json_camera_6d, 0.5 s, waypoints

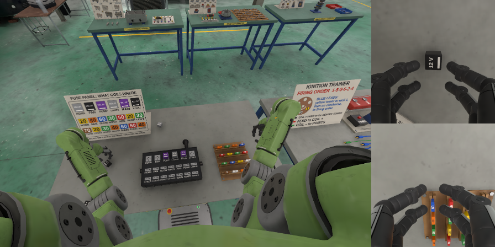R 413 78 767, 0 56 83, 12 82 -56, 18, tips 19 -17 146, 18 17 147, -18 17 146, -18 -17 147. L -462 204 759, 1 56 83, -60 66 -45, 39, tips 18 27 146, 18 -28 146, -18 -28 147, -18 28 146. Base. Head -7 56. Camera 799, 0 -56 -83
{"right": {"position": [0.413, 0.078, 0.767], "rotation": [0.992, -0.102, 0.071, 0.124, 0.822, -0.556], "gripper": 0.018, "thumb": [0.019, -0.017, 0.146], "index": [0.018, 0.017, 0.147], "middle": [-0.018, 0.017, 0.146], "ring": [-0.018, -0.017, 0.147]}, "left": {"position": [-0.462, 0.204, 0.759], "rotation": [0.800, 0.493, -0.340, -0.599, 0.664, -0.447], "gripper": 0.039, "thumb": [0.018, 0.027, 0.146], "index": [0.018, -0.028, 0.146], "middle": [-0.018, -0.028, 0.147], "ring": [-0.018, 0.028, 0.146]}, "base": [0.000, 0.000, 0.000], "head": [-0.121, 0.976]}

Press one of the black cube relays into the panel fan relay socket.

{"right": {"position": [0.413, 0.078, 0.767], "rotation": [0.992, -0.103, 0.070, 0.124, 0.822, -0.556], "gripper": 0.018, "thumb": [0.019, -0.017, 0.147], "index": [0.018, 0.017, 0.147], "middle": [-0.018, 0.017, 0.146], "ring": [-0.018, -0.017, 0.147]}, "left": {"position": [-0.462, 0.217, 0.778], "rotation": [0.801, 0.494, -0.339, -0.599, 0.664, -0.447], "gripper": 0.009, "thumb": [0.018, 0.015, 0.144], "index": [0.018, -0.011, 0.143], "middle": [-0.018, -0.010, 0.143], "ring": [-0.018, 0.010, 0.143]}, "base": [0.000, 0.000, 0.000], "head": [-0.121, 0.976]}
